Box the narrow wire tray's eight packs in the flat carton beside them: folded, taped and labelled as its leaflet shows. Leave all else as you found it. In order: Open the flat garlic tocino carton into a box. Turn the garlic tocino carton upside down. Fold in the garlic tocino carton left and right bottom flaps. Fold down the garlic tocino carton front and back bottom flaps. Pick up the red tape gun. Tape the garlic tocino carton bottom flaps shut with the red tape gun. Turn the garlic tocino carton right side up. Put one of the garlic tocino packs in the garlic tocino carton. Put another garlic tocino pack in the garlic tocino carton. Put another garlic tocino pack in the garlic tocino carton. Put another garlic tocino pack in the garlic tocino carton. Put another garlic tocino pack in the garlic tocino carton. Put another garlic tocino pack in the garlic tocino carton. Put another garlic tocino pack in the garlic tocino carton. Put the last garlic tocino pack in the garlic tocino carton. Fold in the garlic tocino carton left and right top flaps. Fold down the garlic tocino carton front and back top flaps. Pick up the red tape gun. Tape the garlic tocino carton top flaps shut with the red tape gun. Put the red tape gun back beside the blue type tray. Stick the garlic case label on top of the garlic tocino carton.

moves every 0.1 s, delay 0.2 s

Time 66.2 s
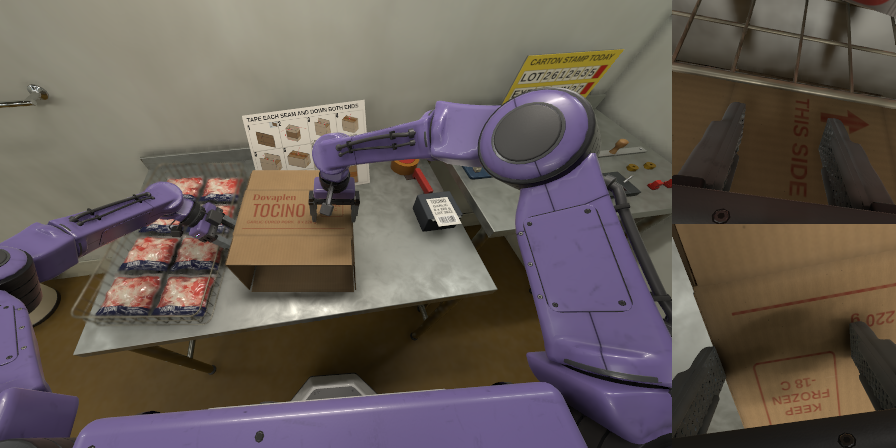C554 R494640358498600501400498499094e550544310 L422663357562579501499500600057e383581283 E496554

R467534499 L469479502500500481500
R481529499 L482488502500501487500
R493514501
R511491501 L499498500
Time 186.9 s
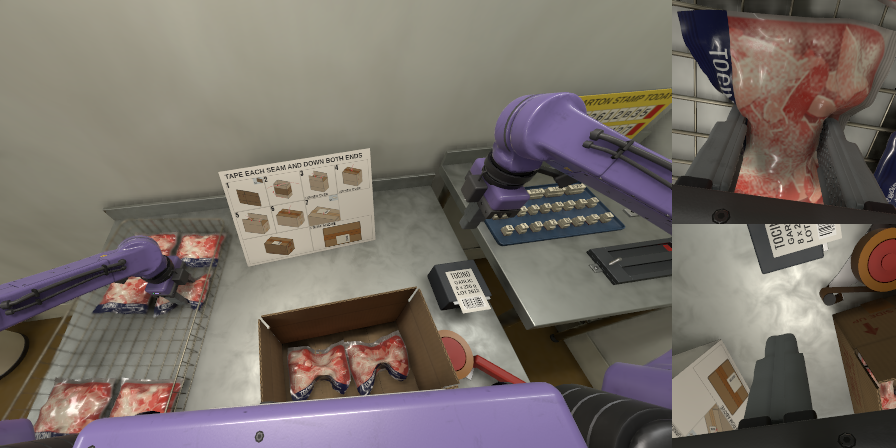C554 R564605327500600500507500400000e626566272 L390678320500600500499500600050e367577254 E496554

L501429499
L500448499499500500492
L500471500
hold
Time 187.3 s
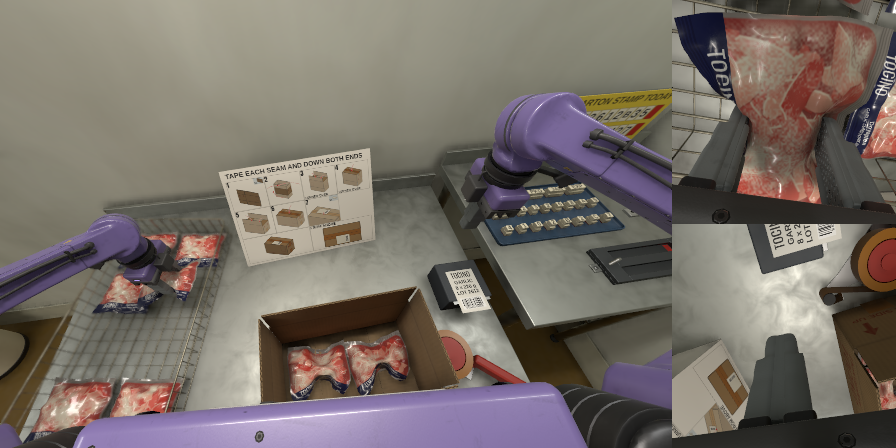C554 R564605327500600500507500400000e626566273 L390657320500600501499499600048e365574246 E496554

hold
L500499500500500500492
hold
hold
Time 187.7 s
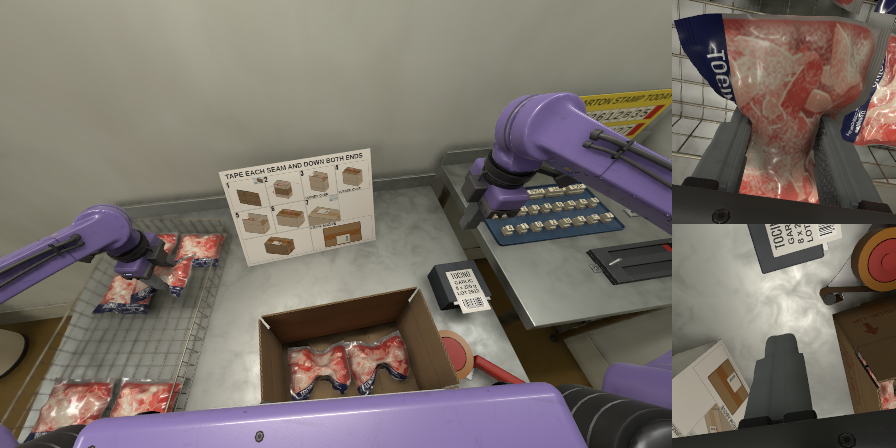C554 R564605327500600500507500400000e626566272 L390653320500600500499500600046e365573244 E496554

hold
L500500500500500500492
hold
hold
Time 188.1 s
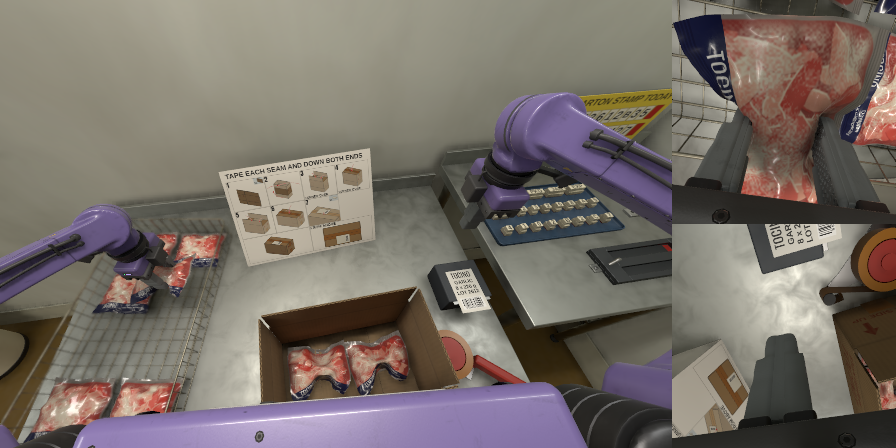C554 R564605327500600500507500400000e626566272 L390653320500600500499500600044e365573244 E496554

hold
L500499500500500500492
hold
hold
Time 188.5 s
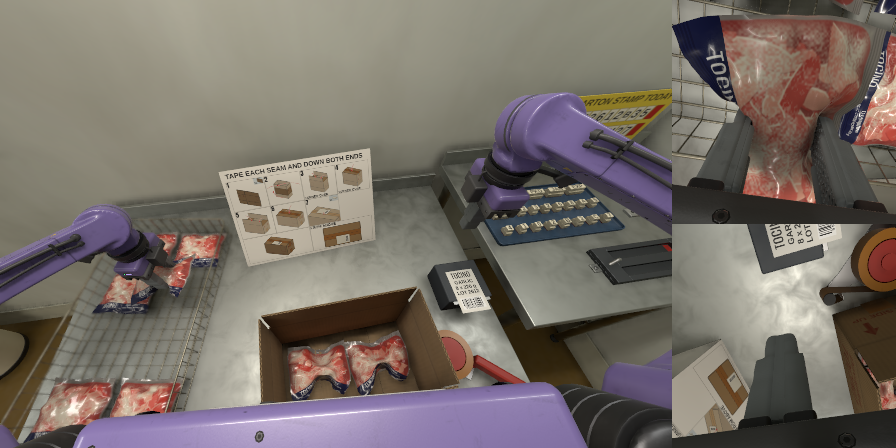C554 R564605327500600500507500400000e626566272 L390653320500600500499500600042e365573244 E496554

hold
L500499500500500500492
hold
hold
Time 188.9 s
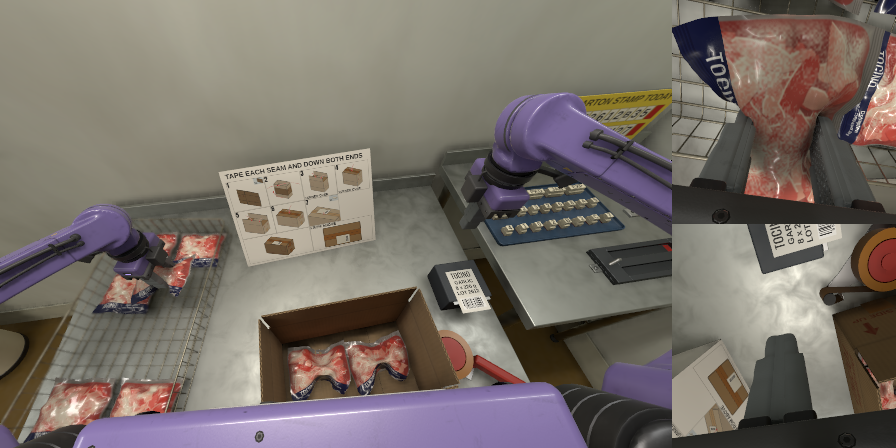C554 R564605327500600500507500400000e626566272 L390653320500600500499500600042e365573244 E496554

hold
L500499499500500500492
hold
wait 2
L501499500500500501492
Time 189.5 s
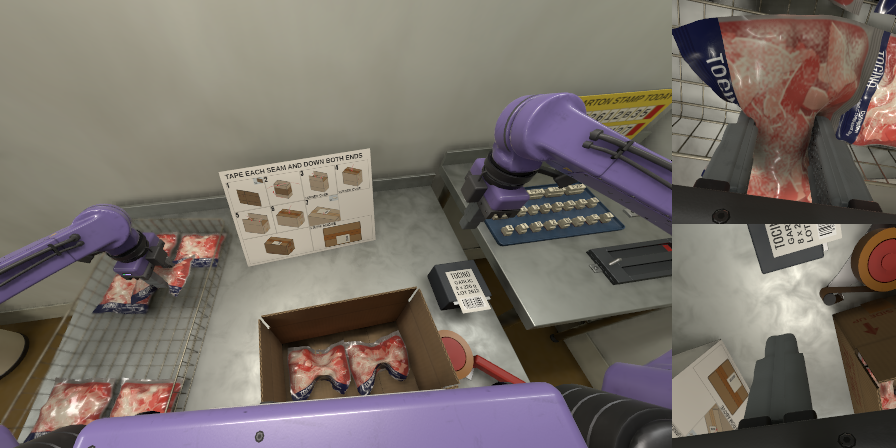C554 R564605327500600500507500400000e626566272 L390653320500600500499500600039e365573244 E496554

hold
hold
L500500500500500500500
hold
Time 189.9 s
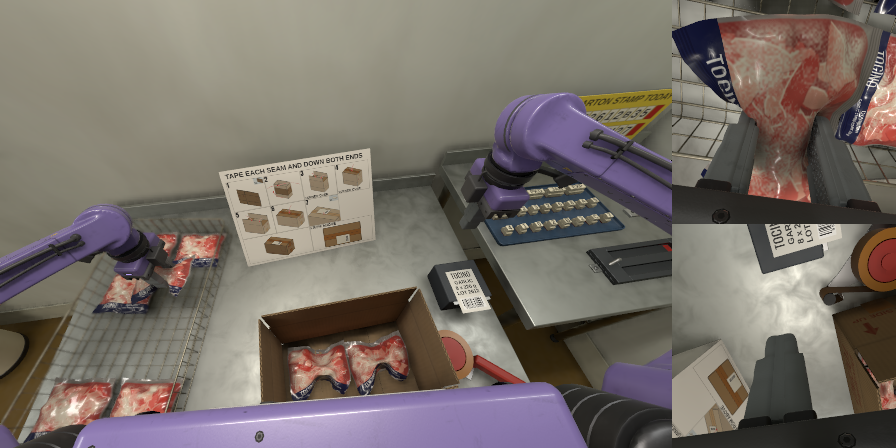C554 R564605327500600500507500400000e626566272 L390653320500600500499500600038e365573244 E496554

L500500500500500500492
L500499500
hold
hold
hold
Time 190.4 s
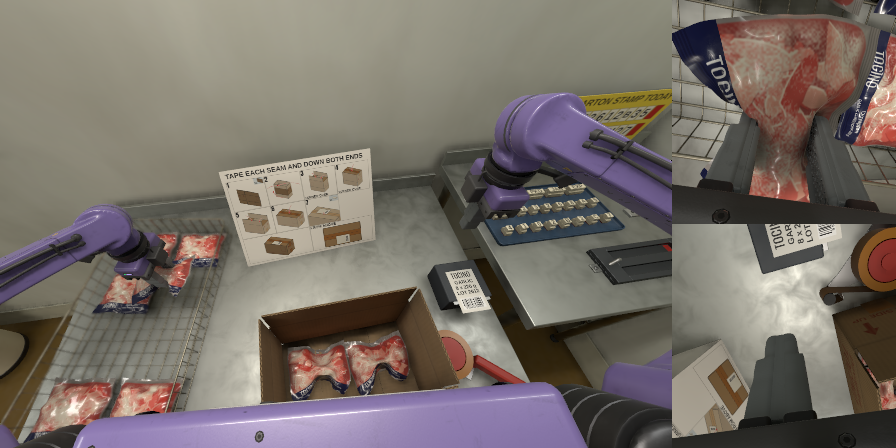C554 R564605327500600500507500400000e626566272 L390653320500600500499500600037e365573244 E496554

hold
hold
hold
L500499499500500500492
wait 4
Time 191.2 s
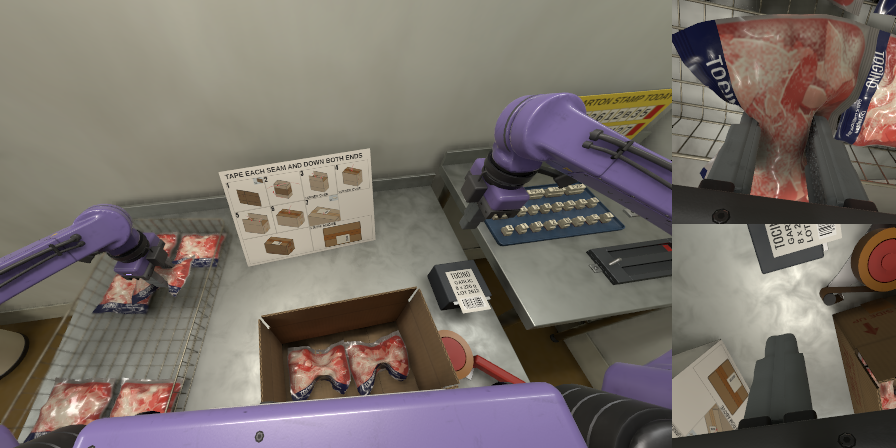C554 R564605327500600500507500400000e626566272 L390653320500600500499500600036e365573244 E496554

hold
hold
hold
hold
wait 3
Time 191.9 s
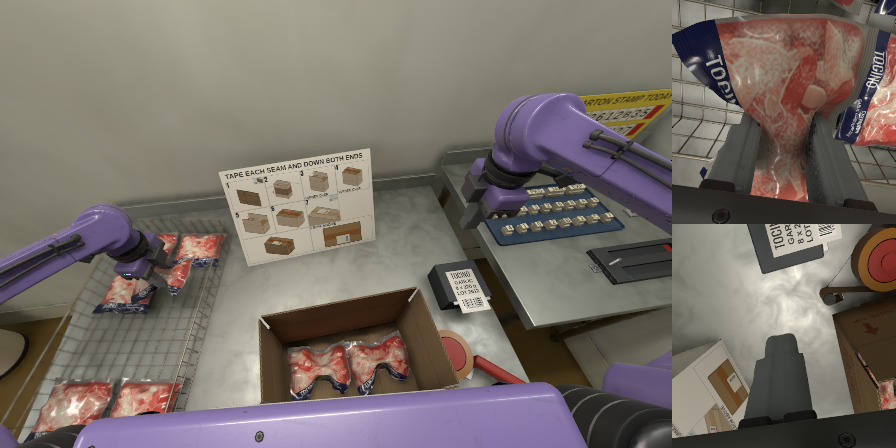C554 R564605327500600500507500400000e626566272 L390653320500600500499500600035e365573244 E496554

hold
L500499500500500500492
L509494499
L531482496501498500500
L554470493501497501500
L569461491502496501500
L574458489502497501500e504488521
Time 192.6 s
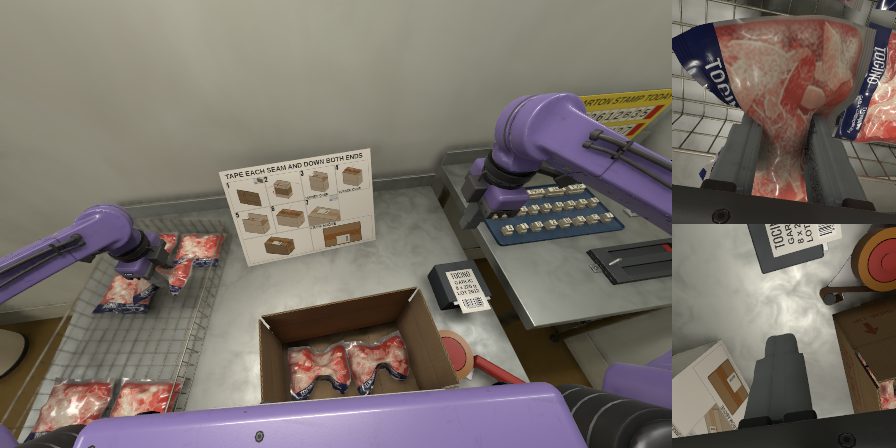C554 R564605327500600500507500400000e626566272 L393651319500600500498500600034e365573244 E496554

L574458489502496500500e506486526
L574458488502496500500e510483534
L574459488503496500500e515475540
L574459488503496500500e520469544
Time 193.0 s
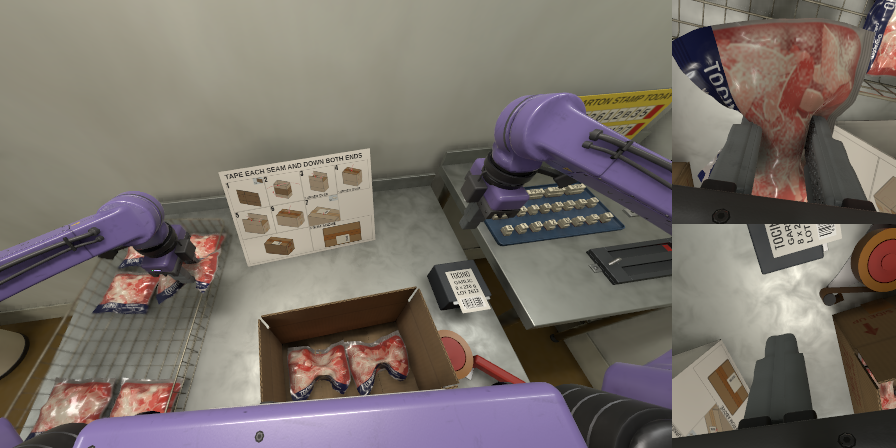C554 R564605327500600500507500400000e625566272 L415638317498600503494497600034e366569250 E496554

L575459487503497499500e526465546
L575460485503497499492
L576462483503497499500
L576465480503497499500e547456544
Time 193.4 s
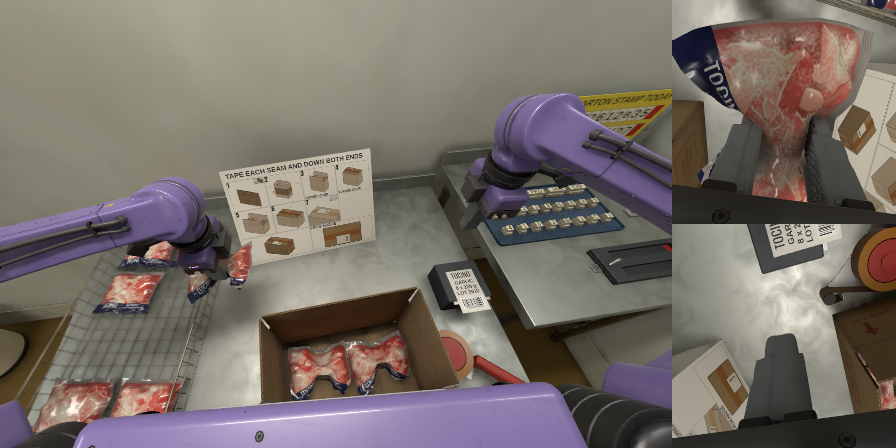C554 R564605327500600500507500400000e626566272 L437627313497600506490494599034e372560264 E496554

L577468477502497498500e554458541
L578472473500498498500e560460537
L578478468499498498500e566463532
L577484464497499499500e571467528
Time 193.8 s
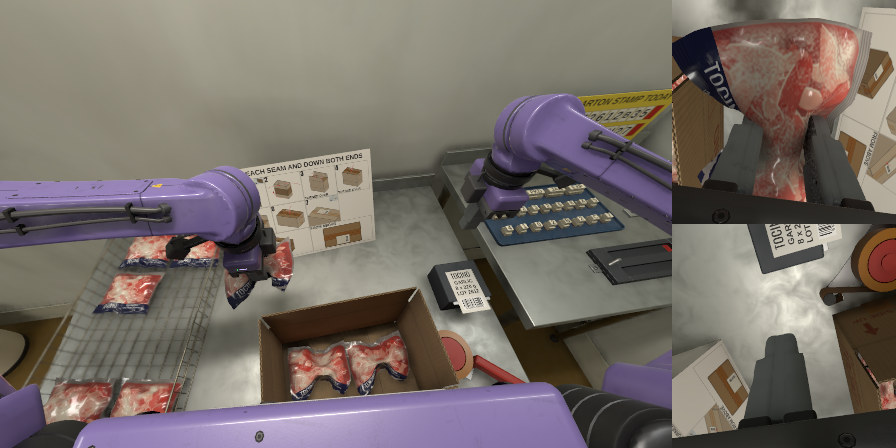C554 R564605327500600500507500400000e626566272 L464614307497599510486490599033e386546279 E496554

L576489460496499499500e574473523
L576492457495499498500e575478518
L576495455495498498500e576483512
L573501455495497498500e575490508
